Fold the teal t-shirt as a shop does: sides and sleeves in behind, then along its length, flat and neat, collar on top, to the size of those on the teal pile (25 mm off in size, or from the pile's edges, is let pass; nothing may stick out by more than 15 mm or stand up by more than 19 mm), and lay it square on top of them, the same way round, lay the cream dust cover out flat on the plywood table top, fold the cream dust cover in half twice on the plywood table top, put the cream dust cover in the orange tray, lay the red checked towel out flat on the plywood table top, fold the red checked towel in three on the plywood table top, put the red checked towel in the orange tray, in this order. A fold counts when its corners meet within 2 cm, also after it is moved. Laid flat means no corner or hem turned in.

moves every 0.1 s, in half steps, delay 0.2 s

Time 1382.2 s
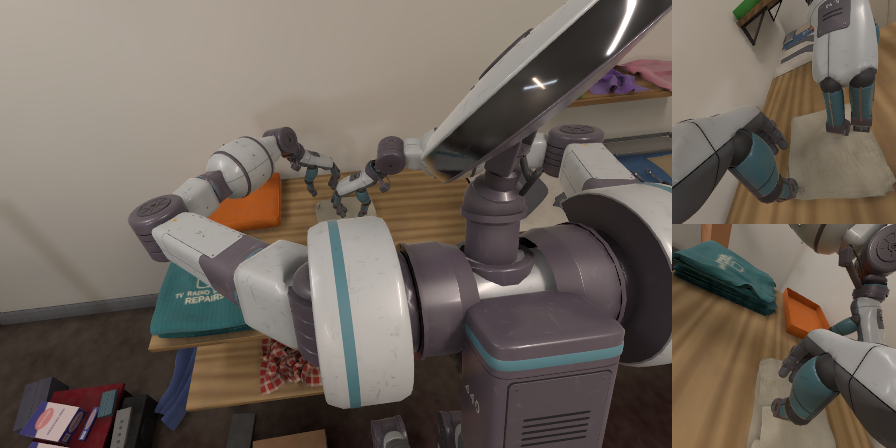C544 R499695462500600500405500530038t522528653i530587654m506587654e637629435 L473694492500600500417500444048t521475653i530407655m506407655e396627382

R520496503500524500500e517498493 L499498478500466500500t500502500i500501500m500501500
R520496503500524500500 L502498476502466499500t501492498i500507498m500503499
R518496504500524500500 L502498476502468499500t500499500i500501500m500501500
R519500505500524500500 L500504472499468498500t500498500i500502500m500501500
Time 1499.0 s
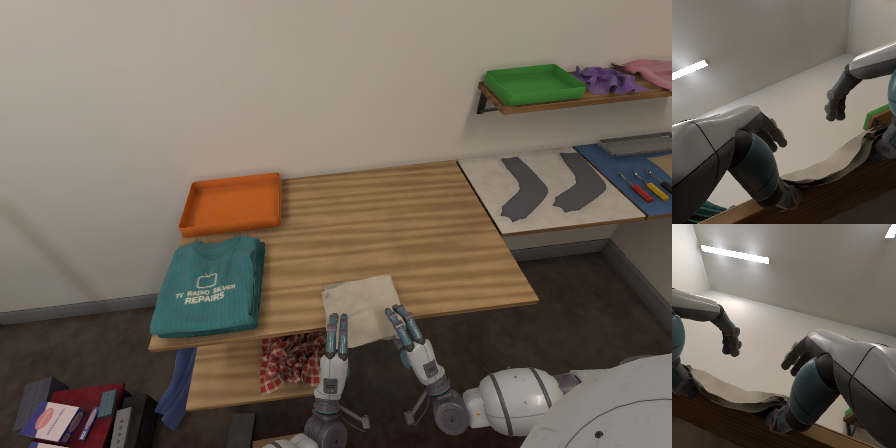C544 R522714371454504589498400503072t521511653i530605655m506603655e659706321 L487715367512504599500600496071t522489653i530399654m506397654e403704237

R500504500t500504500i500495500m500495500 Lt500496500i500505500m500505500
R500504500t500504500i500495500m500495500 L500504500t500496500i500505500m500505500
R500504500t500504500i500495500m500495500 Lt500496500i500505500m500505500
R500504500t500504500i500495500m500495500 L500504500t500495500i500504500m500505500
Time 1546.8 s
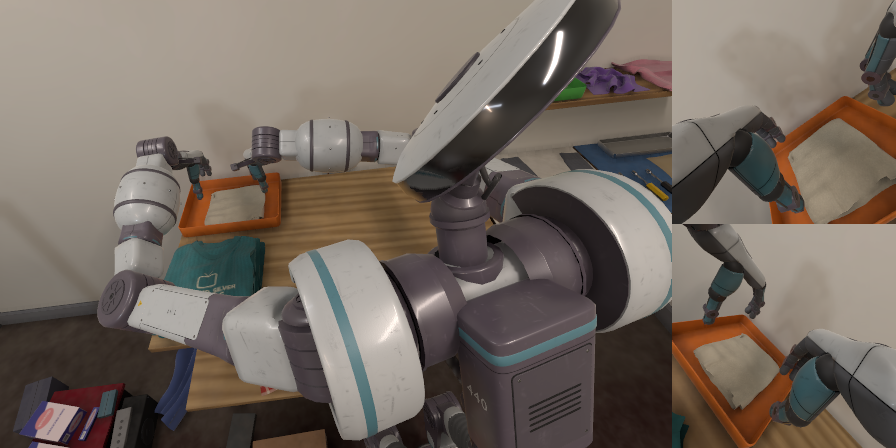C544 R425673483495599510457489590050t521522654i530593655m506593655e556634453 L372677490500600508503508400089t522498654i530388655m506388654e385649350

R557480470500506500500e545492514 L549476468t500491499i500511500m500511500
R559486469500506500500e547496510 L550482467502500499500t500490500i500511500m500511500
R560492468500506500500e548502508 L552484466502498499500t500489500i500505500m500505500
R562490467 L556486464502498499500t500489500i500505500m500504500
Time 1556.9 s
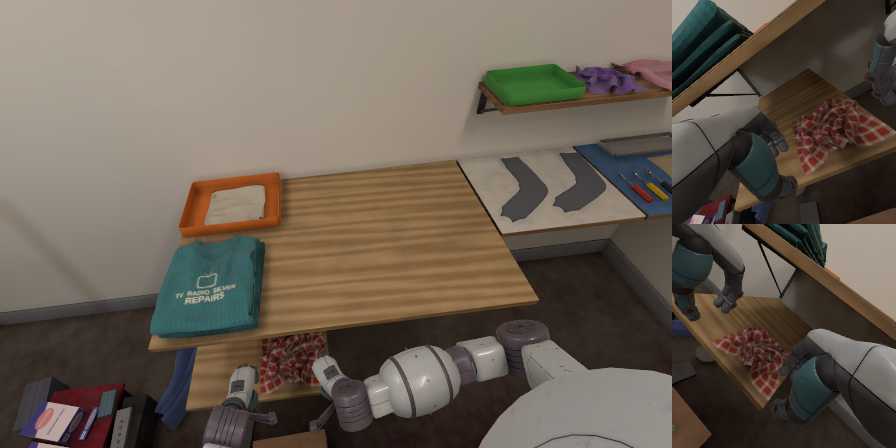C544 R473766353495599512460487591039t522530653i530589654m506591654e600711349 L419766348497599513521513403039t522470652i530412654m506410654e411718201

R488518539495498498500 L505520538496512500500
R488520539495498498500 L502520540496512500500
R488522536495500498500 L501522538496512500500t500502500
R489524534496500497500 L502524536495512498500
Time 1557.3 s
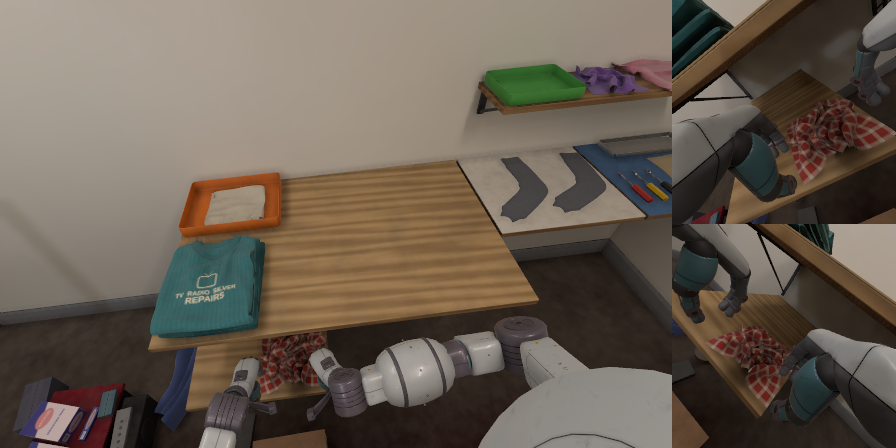C544 R470769360496600509459490591045t521525653i530591654m506591654e599710350 L420769355498599510513510401044t521474653i530410655m506409655e410718210

R489524534497498499500 L503526530495512498500
R491526533496498500500e494494506 L501526531497512499500
R491528533496498500500e492494507 L502528529497512499500
R492530530497498499500e490496503 L500530525497512499500
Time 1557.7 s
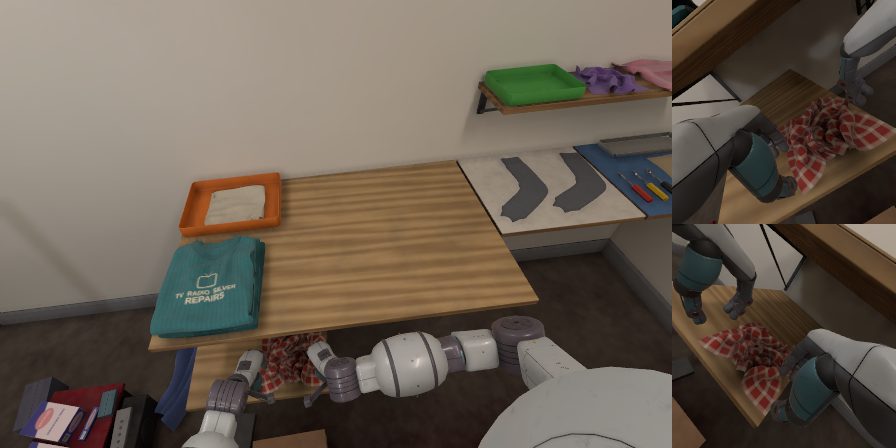C544 R468774367497600506458493591045t521525653i530591654m506591654e597709350 L420775362499600507505507400045t521474653i530409655m506409655e411717218

R492534527496498497500 L499532523496512500500
R493530525 L500530521496510500500
R494528522497498499500 L501526518498508501500
R497522515 L500522512498506501500
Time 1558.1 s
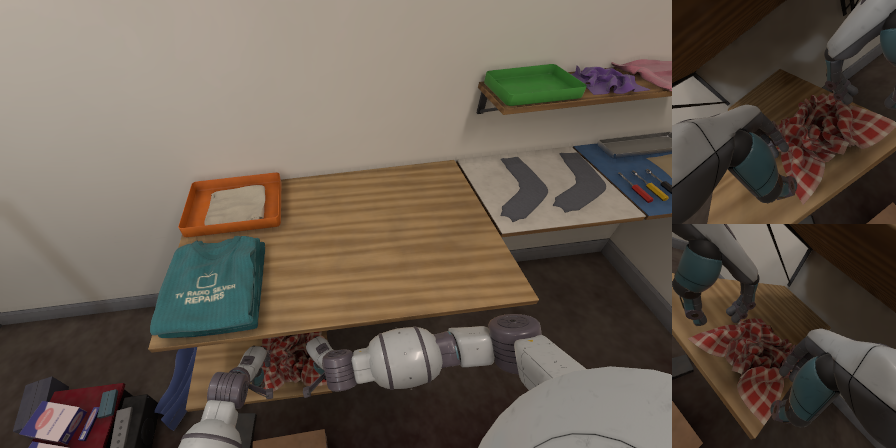C544 R466781372499600503457496590045t521525653i530591654m506591654e594709351 L420781367500600504497504400045t521474653i530409655m506409655e411717225

R499514510 L499516507498506501500
R499508503
L500502500
hold
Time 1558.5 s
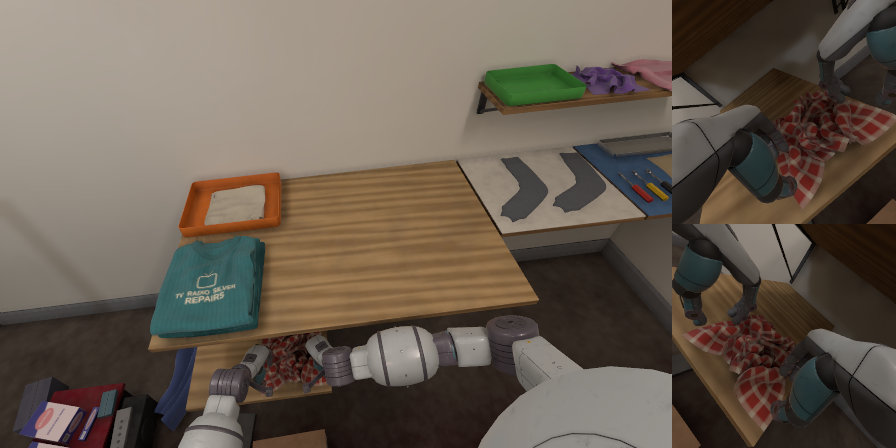C544 R466784375499600503457497590045t521525653i530591654m506591654e594710350 L420784368500600502493502400045t521474653i530409655m506409655e412717228

hold
R500502500t500503500i500497500m500497500 L500502500t500497500i500504500m500504500
R500506500t500504500i500498500m500499500 L500506500t501492499i500506499m500503499
R500510500497500499500t501515497i500490498m500495498 L501510497t500499500i500502500m500502500
R499512498t500501500i500499500m500498500 L501514497t500497500i500503500m500502500
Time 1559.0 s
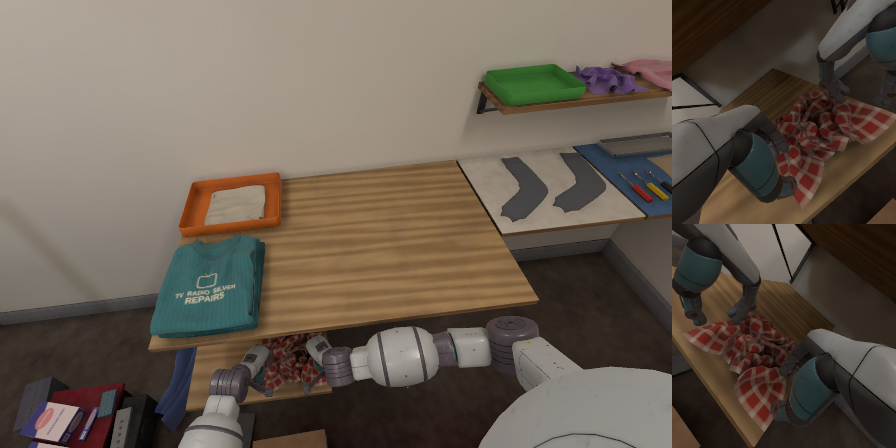C544 R466785374499600503457497590041t522527653i530589654m506589654e594710350 L420785368500600503493502400039t521472653i530413655m506412655e412717228

R499514498t500507499i500495499m500497500 L502516495t500502500i500499500m500501500
R501518497t501514497i500490498m500494499 L503518496t500501500
R501520497t500496501i500502501m500500501e498504497 L502518495502500499500
R501520497m500502501e496502497 L501520497
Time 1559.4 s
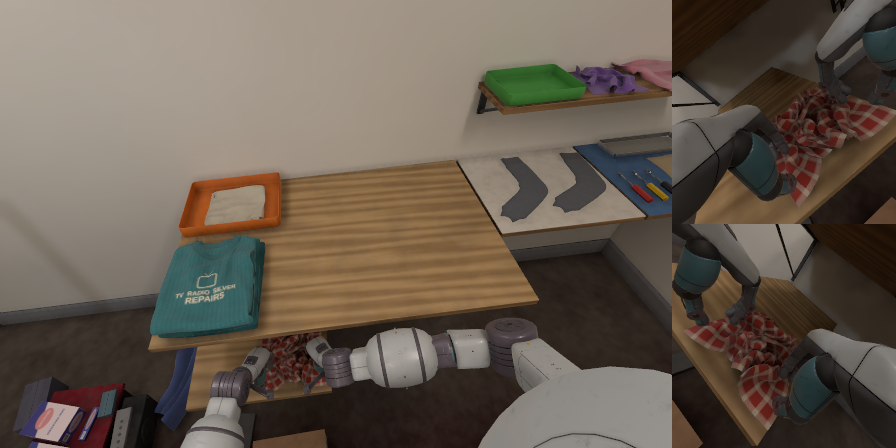C544 R466788374499600501457498590025t522538651i530581653m506585654e593711349 L421788367500600502493502400037t521471653i530414654m506413654e413718228

R501518497e496504497 L500518496
R502516499 L501516497
R502512499 L501512497
R500506500 L501508497
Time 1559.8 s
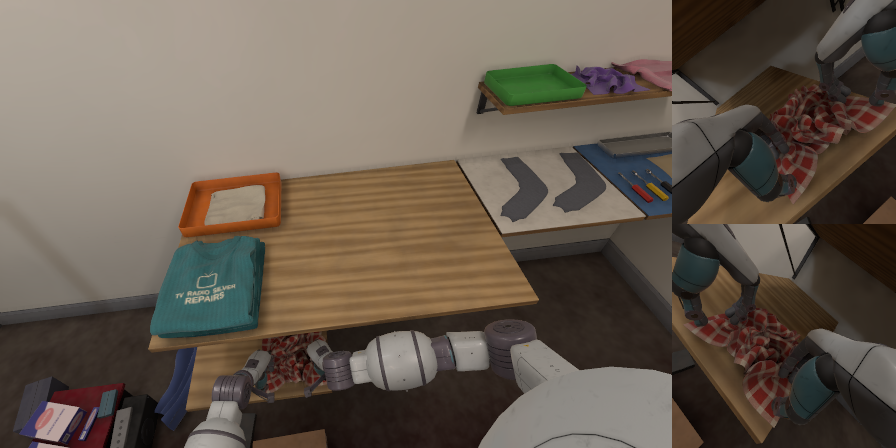C544 R466792374499600502457498590037t522530653i530587655m506587655e593712349 L421791367500600503493503400038t521471653i530413654m506413654e414719227

hold
R500502500
hold
hold
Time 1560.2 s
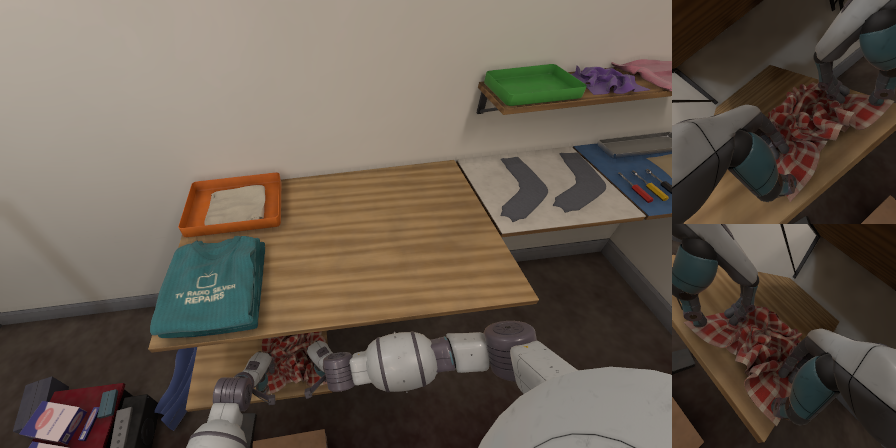C544 R466792374499600502457498590037t522529653i530587655m506587655e593712348 L421792366500600503493503400038t521471653i530413654m506413654e414719227

hold
hold
R500502500 L500502500
R500506500 L500506500
R500508500 L501508502
R500508500 L500508500
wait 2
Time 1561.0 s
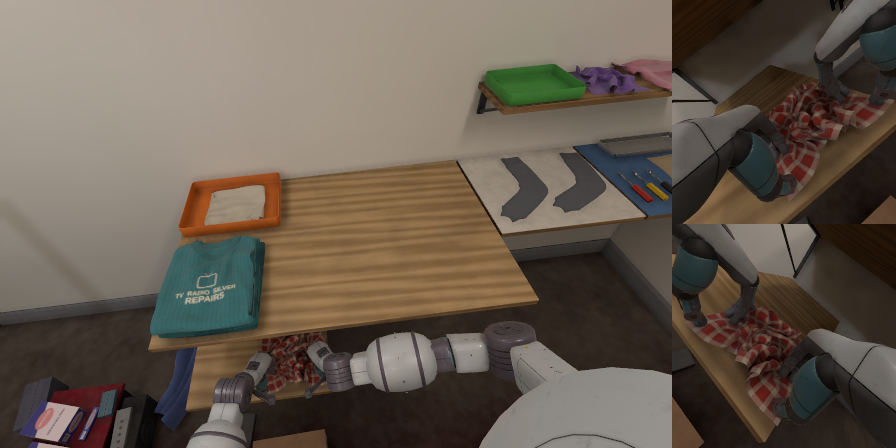C544 R466793374499600502457498590037t521529653i530587655m506587655e592713348 L421793367500600503493503400038t521472653i530413654m506413654e414719227

L500508500499500498500t500500501
Ri500501500 Li500500501
hold
Rt501499501 L500508500
Lt501500500i500499500
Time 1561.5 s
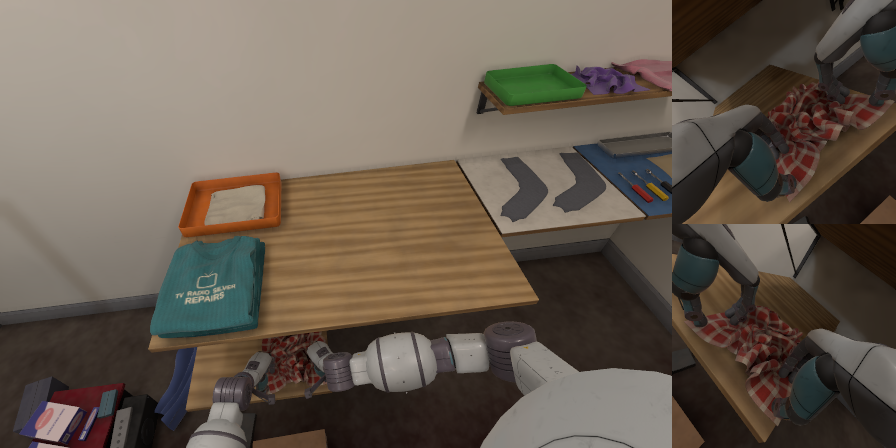C544 R466793373499600501457498590037t521529653i530587655m506587655e592713348 L421793366501600503493503400038t521471653i530413655m506413654e414719227

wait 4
Rt501498500
L500508500498500501500
R500508500499500498500 Li500499499
L498508501497500499500
R501508502497500499500t501498500 L498508501497500499500
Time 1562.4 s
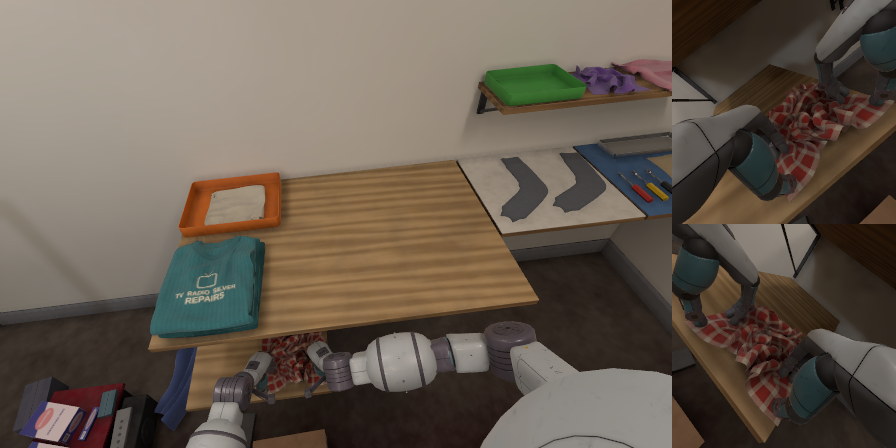C544 R466793374499600501457498590037t521529653i530587655m506587655e592712348 L421793367500600502493502400038t521471653i530413655m506413654e414719228

L500508500
hold
R502508499t501499500 Li500500501
L500510500t501499500
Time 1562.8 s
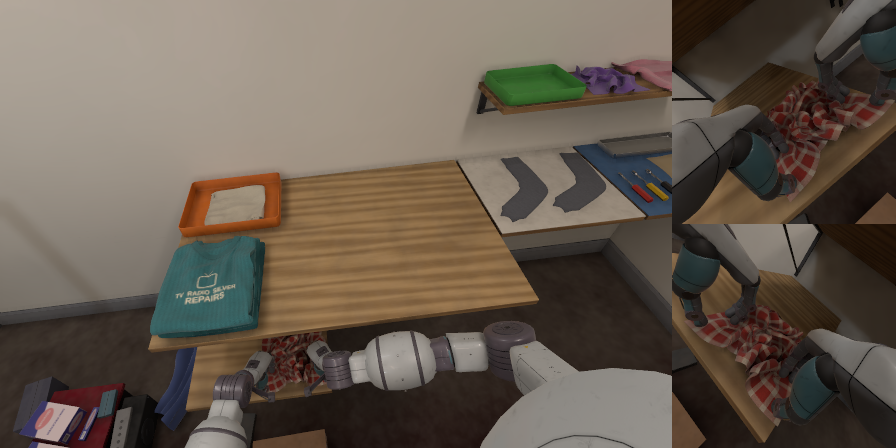C544 R466793374499600500456500590038t521528653i530587655m506587655e592712348 L421793367500600501493501400039t521471653i530412654m506413654e414719229

R502510499
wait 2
Rt500502500i500496500m500496500 Lt500496500i500503500m500503500
Rt500504500i500495500m500495500 Lt500495500i500505500m500505500
Ri500494500m500495500 Lt500495500i500505500
Rt500504500i500494500m500495500 Lt500495500i500505500m500505500
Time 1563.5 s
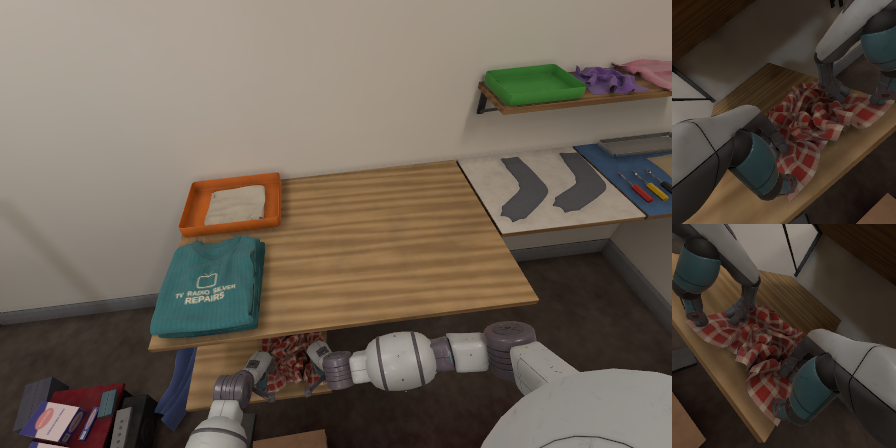C544 R466793374499600500456500590034t521529653i530585655m506584655e592712348 L421793367500600501493501400034t521469653i530415655m506416654e414719229

Rt500504500i500494500m500495500 Lt500495500i500505500m500505500
Ri500494500m500495500 Lt500495500i500506500m500505500
Rt500504500i500494500m500494500 Lt500494500i500506500m500505500
R502510499t500504500i500494500m500494500 Lt500494500i500506500m500505500
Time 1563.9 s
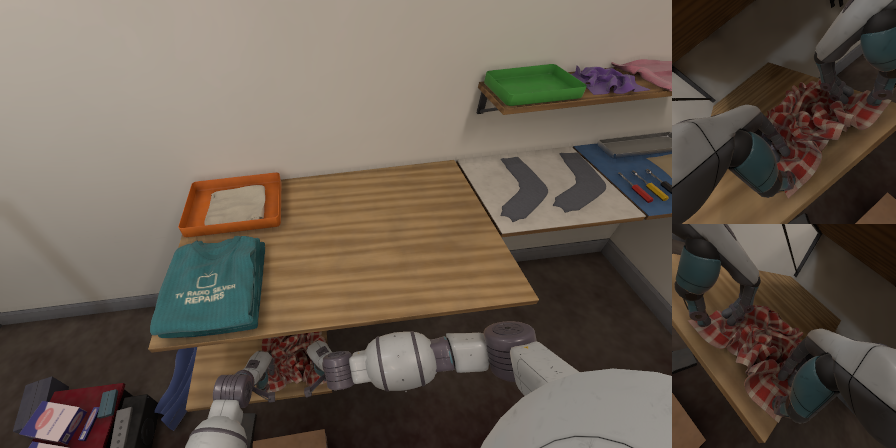C544 R466793374499600500457499590024t521533653i530579655m506578655e592712348 L421793367500600501493501400024t521465654i530421655m506422654e414719229

Rt500504500i500493500m500494500 Lt500494500i500506500m500505500
R502510499t500504500i500493499m500494499 L501510497t500494500i500506500m500505500
Rt500504500i500493499m500494499 Lt500493499i500507499m500505500
Rt500505500i500493500m500495500 Lt500493499i500507499m500505500
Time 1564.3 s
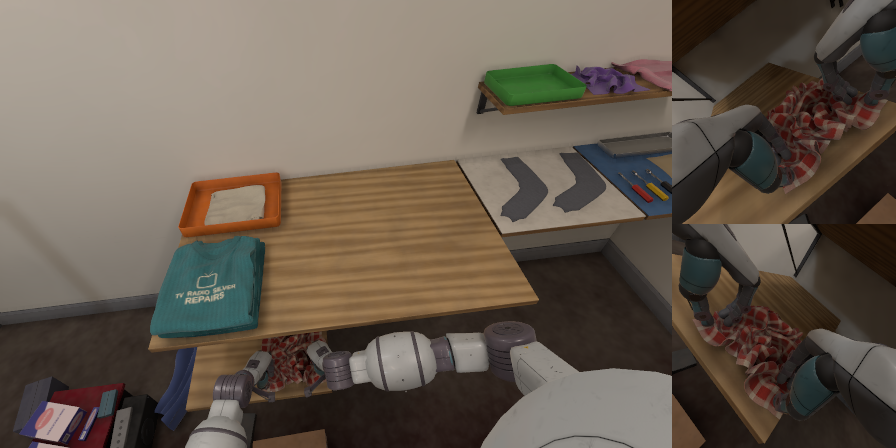C544 R466793374499600500457499590013t521538653i530572655m506571655e592712348 L421793367500600501493501400012t521459654i530427655m506428654e414719229

Rt500505500i500495500m500496500 Lt500494500i500506500m500505500
Rt500505500i500494500m500496500 Lt500495500i500505500m500505500
Rt500505500i500494499m500495500 Lt500495500i500506500m500505500
Rt500505500 Lt500493500i500506499m500506500
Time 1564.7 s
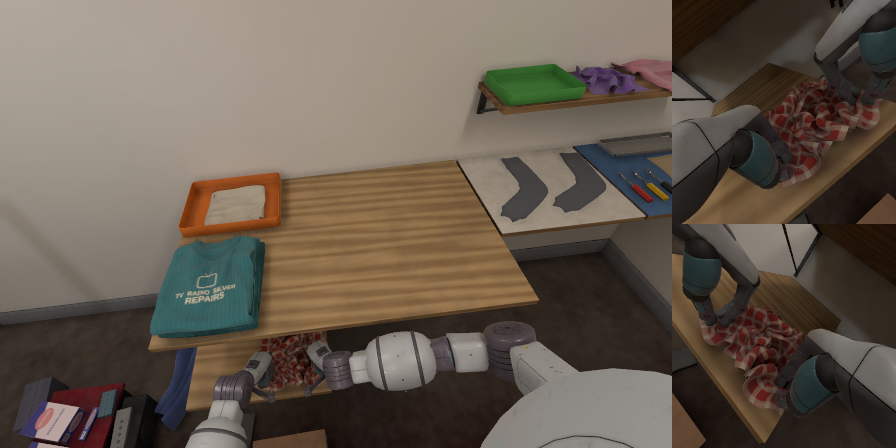C544 R466793374499600500457500590002t521542653i530565655m506565654e592712348 L421793367501600501493501400000t521454654i530434655m506433655e414719229

Rt500506500m500497500 Lt501491497i500507497m500503498
Rt501508498i500493498m500498499 Lt503475491i499518493m501509495
Rt502523492i499483493m501493496 Lt505461482i498527487m501514492
Rt504536484i498474488m501488493 Lt505458480i497530486m501515492
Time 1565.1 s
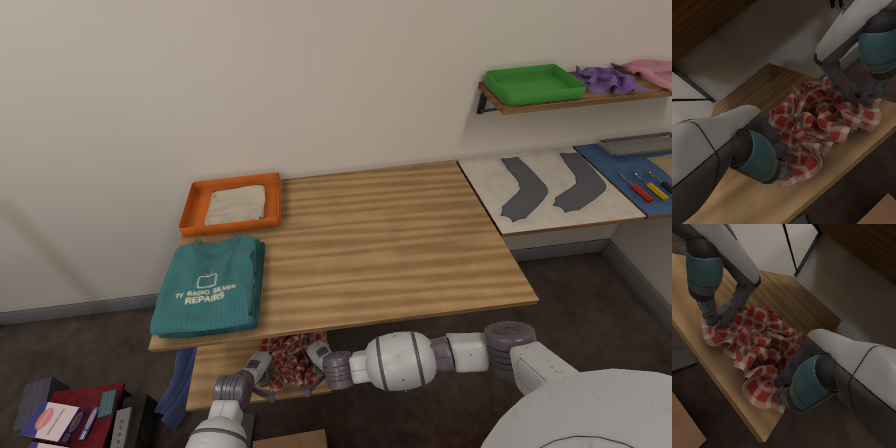C544 R466793373499600500456500590000t521545654i530564655m506561655e592712348 L421793367500600501493501400000t521453654i531435655m506435655e414719229

R501508502t505540481i497473486m501487493
Ri497474487m502489494 Lm503512494
R501508502t505538482 Lm503510495
hold
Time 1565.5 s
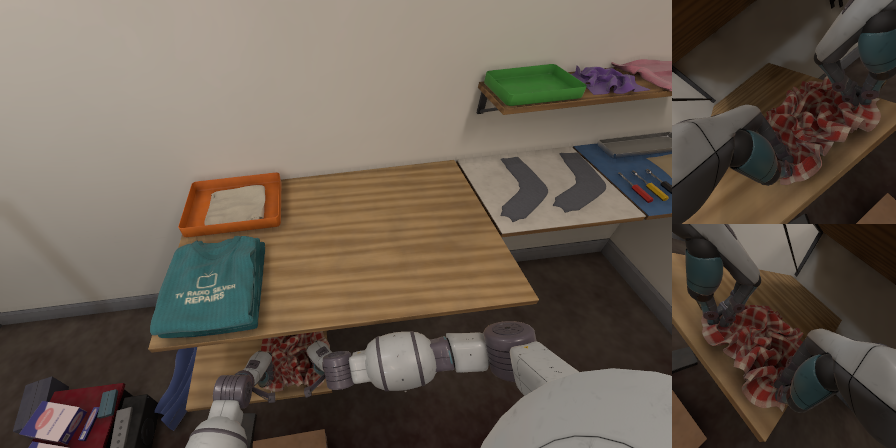C544 R466793373500600500456500590000t522547653i530561655m509559653e592712348 L421793367500600501493501400000t521452654i531436655m504441652e414719229

hold
R501510502
hold
hold
L499512498
hold
R501508502 L499510498
hold
R501510502
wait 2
R503508501
hold
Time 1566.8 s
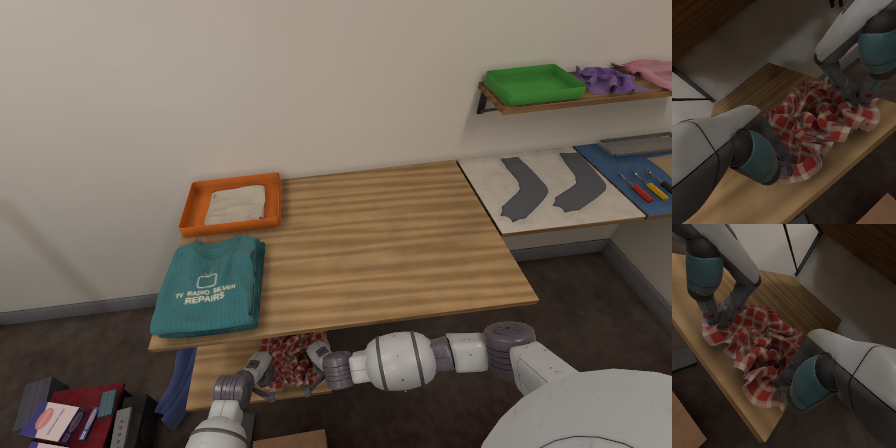C544 R466793373499600500456500590000t522547653i530561655m507559653e592713348 L421793367500600501493501400000t521452654i531436655m504441653e414719229

R501510502
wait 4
L499512498
hold
hold
R503504501 L499508498
R502500499 L501502497
R502494499 L500496496
R501484497502502499500 L500488496
R501478493503502501500 L501480493503500501500
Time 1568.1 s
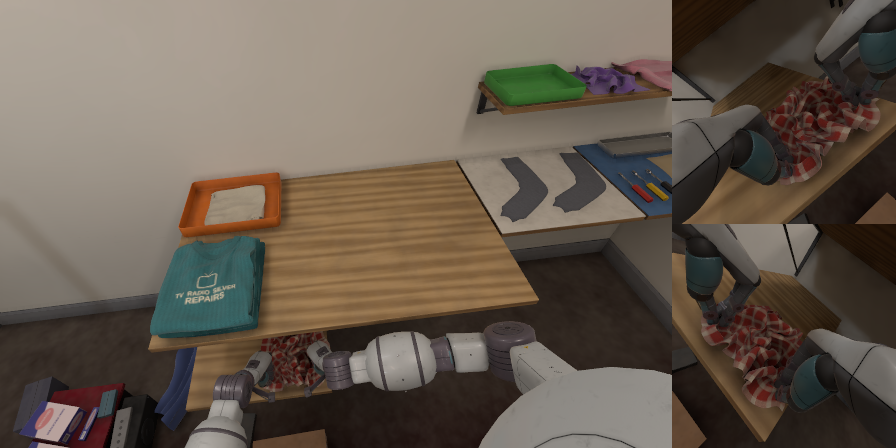C544 R466793373500600500456500590000t522547653i530562655m507559653e592713348 L421793366501600501492501400000t521452654i531436655m504441653e414719228

R500476488504502503500 L501476490504498500500
R504480486505502502500 L499478487506498499500
R505480484508502502500 L498478488509498500500
R505480481508502502500 L498480485509498500500
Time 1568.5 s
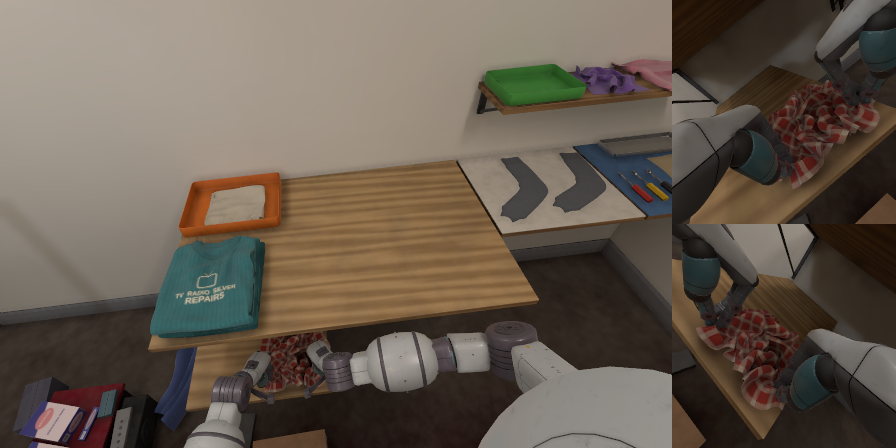C544 R466788372499600502458497591000t522547653i530561655m507559653e594713348 L421788365500600503493503400000t521452654i531436655m504442652e413718224

R507480480506502503500e511500499 L497482483507498501500
R508482477506502503500e509500500 L496482481506498499500
R509484475508502502500e510504497 L496484481506498499500
R509490475508502502500e509508492 L495490480506498499500
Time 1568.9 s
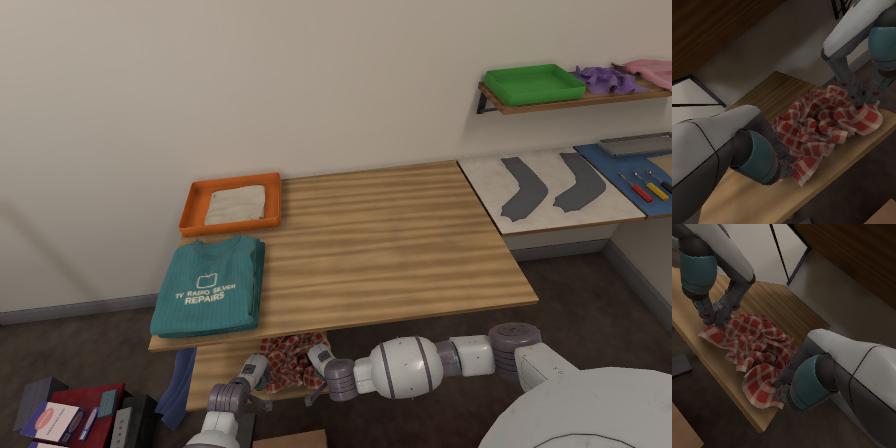C544 R468784368496600508459492591000t522547653i530561655m507559653e596713348 L420784362500600509495509401000t521452654i531436655m504442652e411718218

R508490477506502503500e508506493 L495490482507498501500
R508494482504502503500 L497494486
R506496485 L499498489504500500500
L497498495
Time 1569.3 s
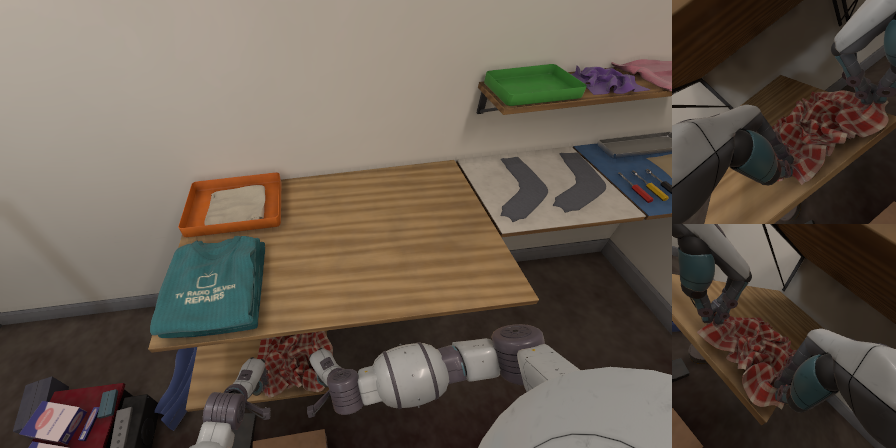C544 R469782363495599512461487591000t522547653i530561655m507559653e598714346 L420782358500599513496513401000t521452654i531436655m504442652e410718212

hold
hold
hold
hold
R503496494503500501500 L502494495500498500500
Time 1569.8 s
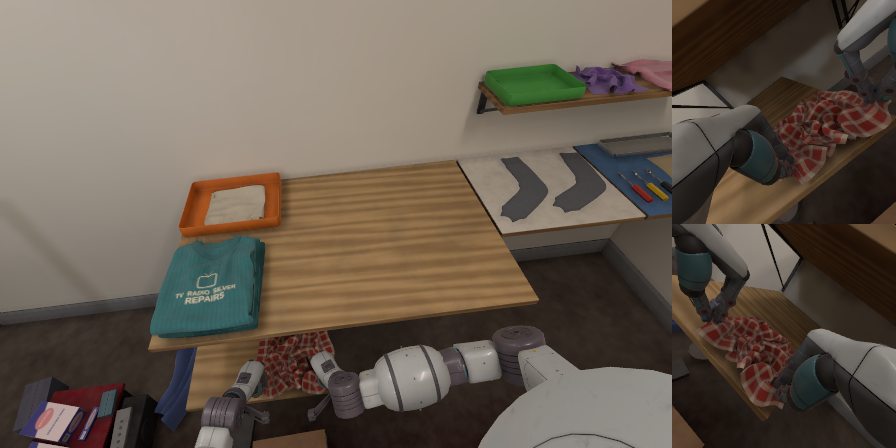C544 R469782363495599512461487591000t522547653i530561655m507559653e598714346 L419782357500599514496514401000t521452654i531436655m504442652e410717211

R505490488 L499488487
R509482479503500501500 L499480478502496499500
R510474474503500501500 L496474472504496500500
R513468465504500503500 L498468467504494500500
R514462464505500502500e510496501 L496462463504492500500t505458480
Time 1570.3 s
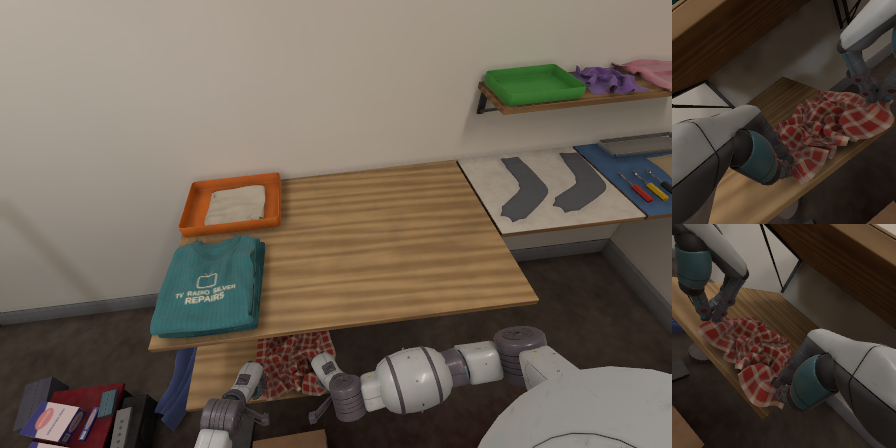C544 R471779360494599514461485591000t522547653i530561655m507559653e600715345 L419779354500599515498515401000t521452654i531436655m504442652e409717206

R514460467505500502500e509494504 L497460465504492500500
R511458471505500502500e506494503 L496460468504494500500
R511460475e506498503 L497458474504494500500
R509458479504500503500e505496504 L495456480504492500500
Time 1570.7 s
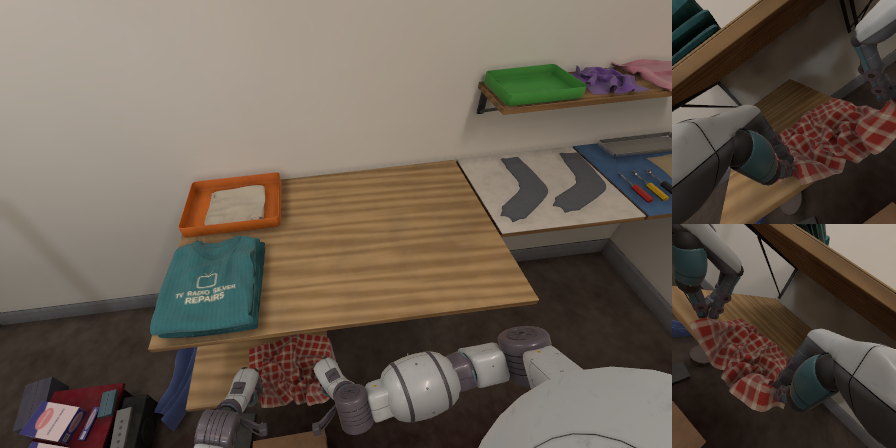C544 R473771353493598518461481590000t522547653i530561655m507558653e602714346 L418771348499598518503518402000t521452654i531436655m504442652e408714197

R508456486e503494505 L496456484
R505454488504500500500e499492507 L496454489504498500500
R505454493504500500500e498490508 L494454490
R504456491e498490508 L496456489503498501500
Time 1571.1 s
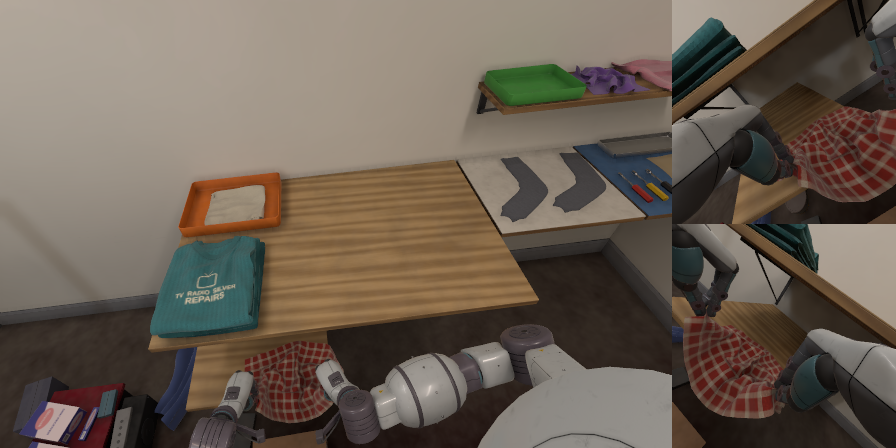C544 R475762349491598520461478590000t522547653i530561654m507558653e603713347 L417762344499598521506521402000t521452654i531436655m504442652e406712192

R505454493503500501500e500490509 L495452491503498501500
R505452493504500503500e498490508 L498452492504498500500
R505450493504500503500e497490511 L496450493
R506450494e494490510 L496450493504498500500
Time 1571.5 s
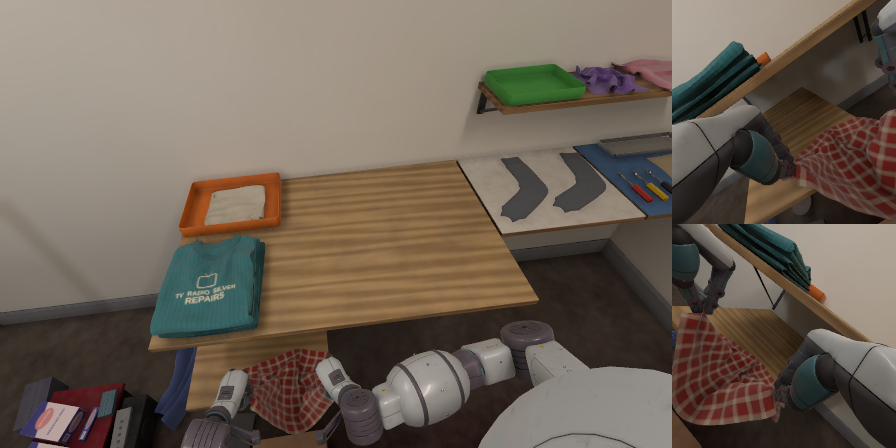C544 R476753348491597522461476589000t522547653i530561654m507558653e603711348 L416753342498597523507523403000t521452654i531436655m504442652e404708190

R504450495503500501500e493490508 L496450493
R504448495505502502500e491488509 L496450493503500501500
R504448495e491486512 L495446496504500500500
R503448496503500501500e489486513 L495446496504498500500
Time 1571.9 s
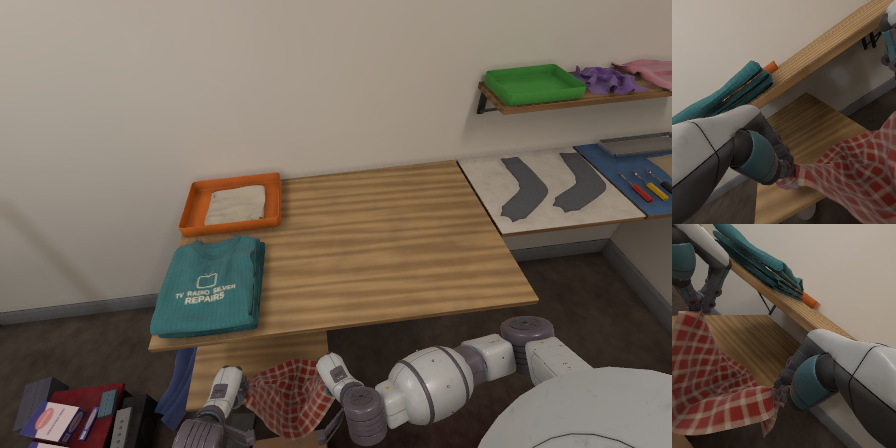C544 R477742347489596524461473588000t522547653i530561654m507558653e602709350 L416742340498597526508526404000t521452654i531436655m504443652e402705188

R501446497503500501500e489486513 L497446495
R500446496503500501500e486486512 L498446497503498501500
R501450497503500501500e486486512 L497448499
R502456499503500501500e488488511 L496458497503500501500
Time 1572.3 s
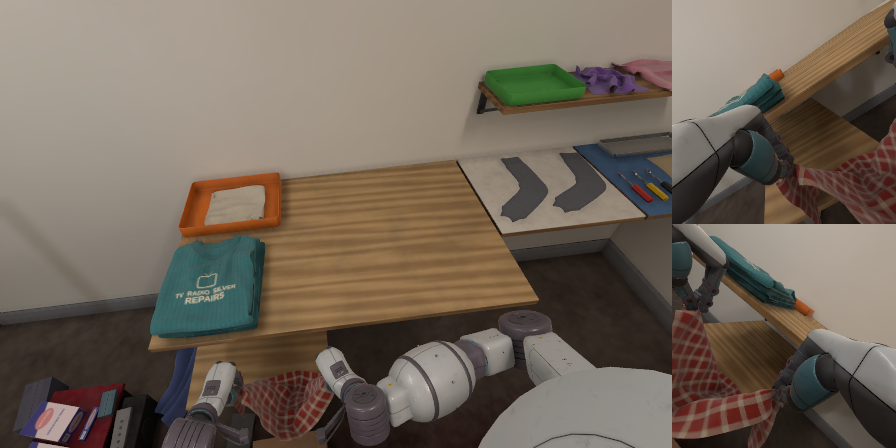C544 R478731346488596527462471588000t522547653i530561654m507558653e600706353 L415731339497596528509528404000t521452654i531437655m504443652e399701187

R502466499503500501500e491490508 L497466499
R500476500503500501500 L500476500502500499500
R500486500 L500488500502498499500
hold
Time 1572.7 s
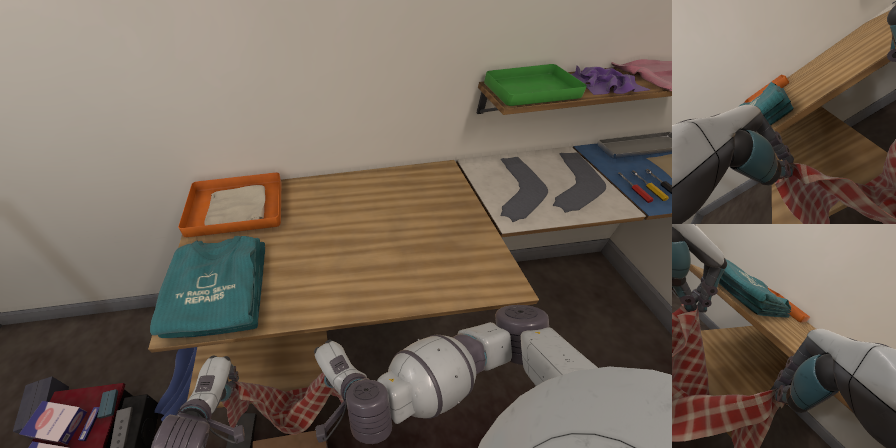C544 R478723346488595528462469587000t522547653i530561654m507558653e598704355 L414723339497595530509530405000t521452654i531437655m504443652e397698187

L500500500
hold
hold
L500500500
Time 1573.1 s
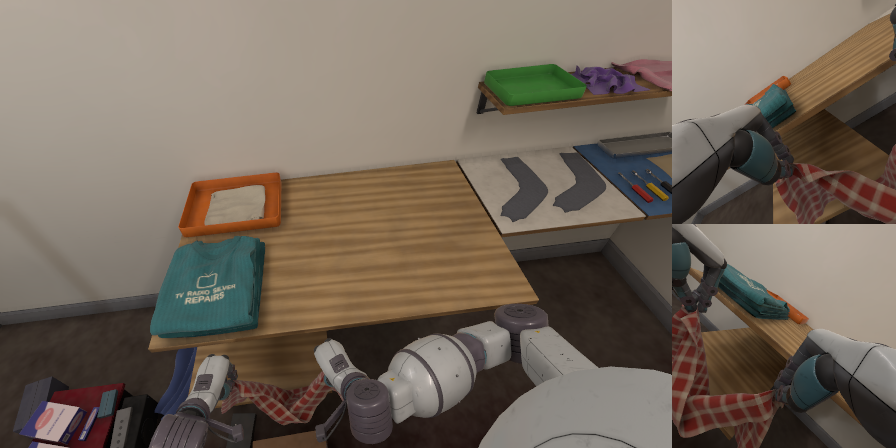C544 R478722346488595529462469587000t522547653i530561654m507558653e598704355 L414722339497595530510530405000t521452654i531437655m504443652e397698187

hold
R498494501e500516484 L500494500
R498484501e503536460 L500482500e502488499
R499470498e503542441 L498468501e504478500
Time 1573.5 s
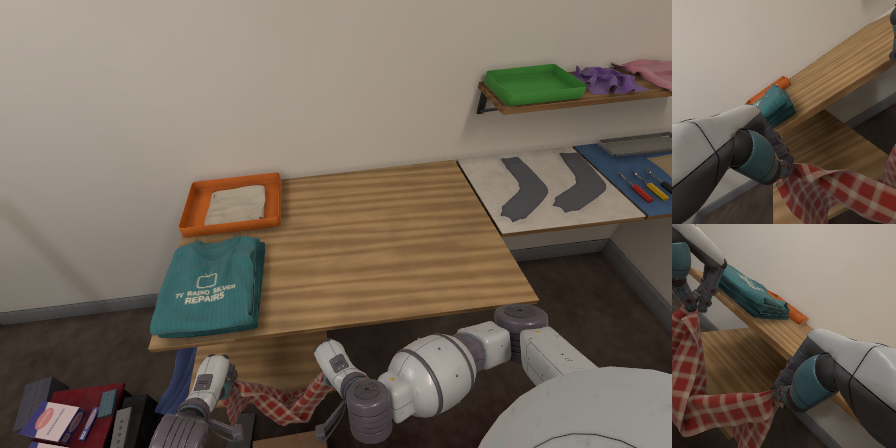C544 R478722346488595529462469587000t522547653i530561654m507558653e598704354 L414722339497595530510530405000t521452654i531437655m504443652e397698187

R500458500503500501500e503530436 L500456500503500501500e507470501
R500446500e497520437 L500448500e505464502
R500442500e492514440 L500444500e502462503
R500448500e490502450 L498448501e503462505
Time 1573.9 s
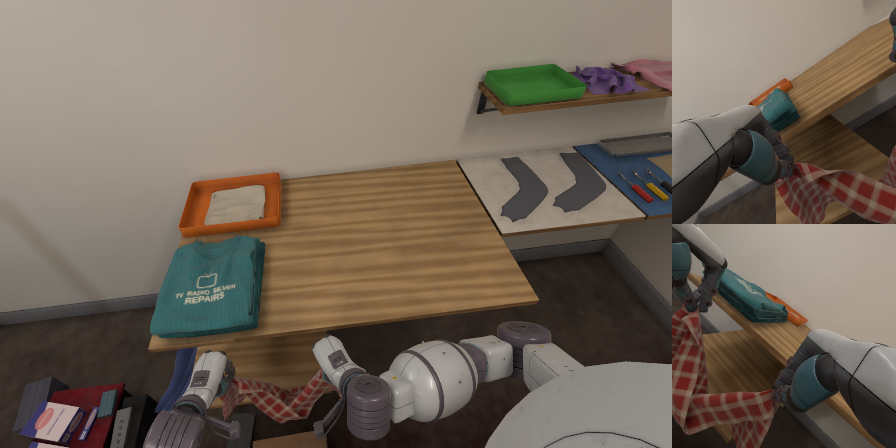C544 R478715346488595529462469587000t522547653i530561654m507558653e598711342 L414715340497595531510531406000t521452654i531437655m504443652e398692187

R498454501e494492457 L498452501e504462503
R498456501e496486461 L498454501e504460503
R500452500e495484462 L500452500e504458503
R500456500503500501500e498480464 L500456500e504460500
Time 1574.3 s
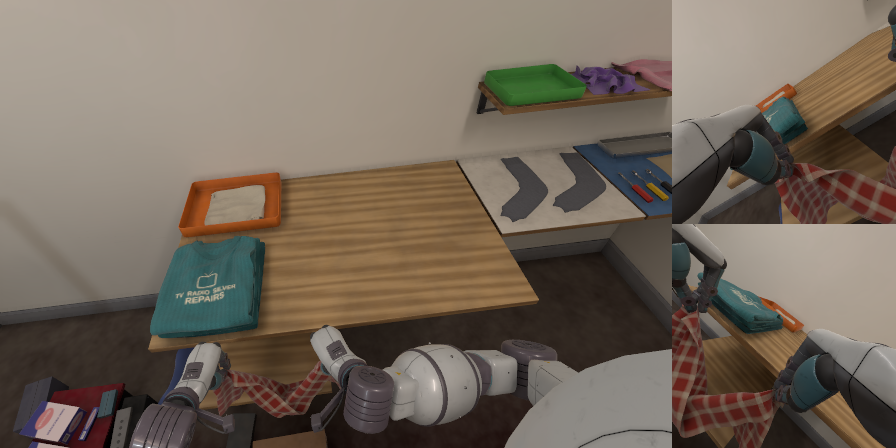C544 R477704346488595529462469587000t522547653i530561654m507558653e596710333 L414704340497595531510531406000t521452654i531437655m504443652e399684188

R500456500e497478465 L500458500e504460500
R500456500e496478463 L500456500e504460500
R500454500e495478462 L501454502e504458500
R499454498e493476458 L501452502501500502500e505456502
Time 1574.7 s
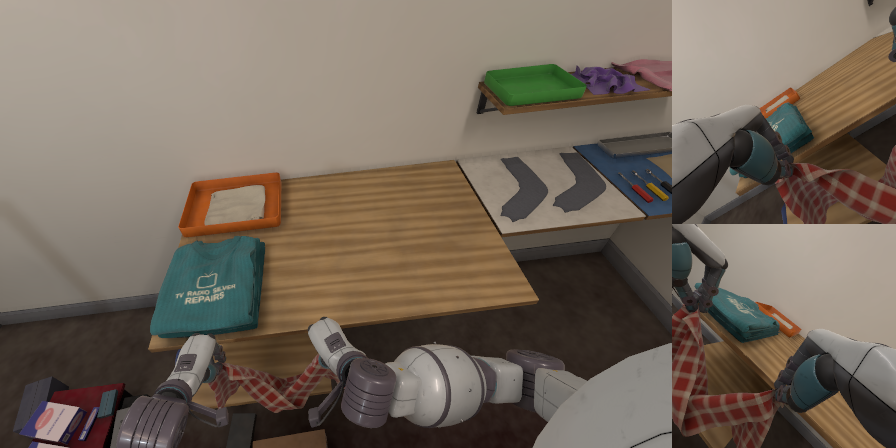C544 R478695346487595530462468587000t522547653i530561654m507558653e595706326 L414695340497595531510531406000t521452654i531437655m504443652e399676188

R500454500e494474457 L500454500e506456499
R500456500e494476453 L501458497e508456498
R500458500e493478447 L501460497e508458498
R499464498e494480439 L500464500e511458499
